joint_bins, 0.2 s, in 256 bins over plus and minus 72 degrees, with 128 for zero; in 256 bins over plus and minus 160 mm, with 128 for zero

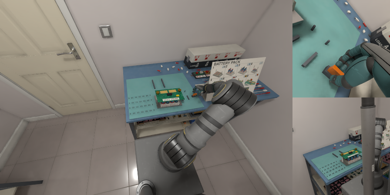R joints 64 36 15 94 39 34 -84, 434 -334 42, 0 1 -100, 100 1 0, 20, tips 13 23 104, 18 55 105, 3 55 105. Torso joints 487. Base. Camera 13 145 651, 60 -11 -80, -18 -98 0

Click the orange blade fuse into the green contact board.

128 128 128 129 128 127 128 34 128 130 128 128 126 128 128 126 128 128 128 128 128
